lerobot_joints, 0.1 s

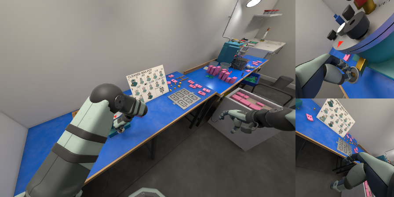R joints 171 77 27 120 66 -3 -61, 443 -364 1077, 0 -1 -100, 98 17 0, 65, tips 13 1 105, 20 78 106, 6 78 106, -8 34 56. L joints 119 -13 17 88 57 -44 95, 470 214 919, -1 5 -100, 34 -94 -5, 4, tips 13 -29 104, 21 -45 106, 6 -47 106, -9 -36 47. Torso joints 761. Base. Camera 137 4 1501, 74 6 -67, 8 -100 0
{"right_j1.pos": 171.1, "right_j2.pos": 77.0, "right_j3.pos": 27.2, "right_j4.pos": 119.8, "right_j5.pos": 65.6, "right_j6.pos": -2.7, "right_j7.pos": -61.1, "right_grip.pos": 80, "right_thumb_x.pos": 12.6, "right_thumb_y.pos": 0.8, "right_thumb_z.pos": 104.5, "right_index_x.pos": 20.0, "right_index_y.pos": 77.9, "right_index_z.pos": 105.7, "right_middle_x.pos": 5.5, "right_middle_y.pos": 77.8, "right_middle_z.pos": 105.5, "right_ring_x.pos": -8.1, "right_ring_y.pos": 33.9, "right_ring_z.pos": 55.6, "left_j1.pos": 119.3, "left_j2.pos": -13.2, "left_j3.pos": 16.9, "left_j4.pos": 88.4, "left_j5.pos": 56.9, "left_j6.pos": -43.8, "left_j7.pos": 95.0, "left_grip.pos": 5, "left_thumb_x.pos": 12.8, "left_thumb_y.pos": -29.2, "left_thumb_z.pos": 104.4, "left_index_x.pos": 20.5, "left_index_y.pos": -45.0, "left_index_z.pos": 105.7, "left_middle_x.pos": 5.6, "left_middle_y.pos": -46.6, "left_middle_z.pos": 105.9, "left_ring_x.pos": -8.5, "left_ring_y.pos": -36.3, "left_ring_z.pos": 47.2, "t1.pos": 761.3, "forward.pos": 0.0, "left.pos": 0.0, "turn_left.pos": 0.0}

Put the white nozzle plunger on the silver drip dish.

{"right_j1.pos": 171.1, "right_j2.pos": 77.0, "right_j3.pos": 27.2, "right_j4.pos": 119.8, "right_j5.pos": 65.5, "right_j6.pos": -2.8, "right_j7.pos": -61.1, "right_grip.pos": 80, "right_thumb_x.pos": 12.7, "right_thumb_y.pos": 0.6, "right_thumb_z.pos": 104.5, "right_index_x.pos": 20.0, "right_index_y.pos": 78.1, "right_index_z.pos": 105.7, "right_middle_x.pos": 5.5, "right_middle_y.pos": 78.0, "right_middle_z.pos": 105.5, "right_ring_x.pos": -7.9, "right_ring_y.pos": 33.7, "right_ring_z.pos": 55.0, "left_j1.pos": 119.2, "left_j2.pos": -13.2, "left_j3.pos": 16.8, "left_j4.pos": 88.4, "left_j5.pos": 56.9, "left_j6.pos": -43.8, "left_j7.pos": 95.1, "left_grip.pos": 0, "left_thumb_x.pos": 13.0, "left_thumb_y.pos": -36.9, "left_thumb_z.pos": 102.3, "left_index_x.pos": 19.9, "left_index_y.pos": -42.8, "left_index_z.pos": 105.0, "left_middle_x.pos": 5.0, "left_middle_y.pos": -40.9, "left_middle_z.pos": 102.8, "left_ring_x.pos": -8.5, "left_ring_y.pos": -36.1, "left_ring_z.pos": 47.4, "t1.pos": 761.3, "forward.pos": 0.1, "left.pos": 0.1, "turn_left.pos": 0.0}
